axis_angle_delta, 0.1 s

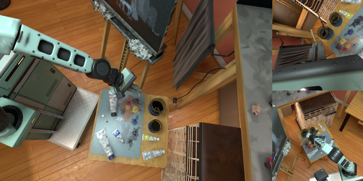R 715 214 984, 68 14 -72, -36 -80 -48, 5. Camera 758 10 1617, -8 30 -95, 93 36 4

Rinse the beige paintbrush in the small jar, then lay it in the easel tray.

position: -3.1 4.8 -0.9; rotation: 0.67 0.52 0.53 9.3; gripper: 0.0
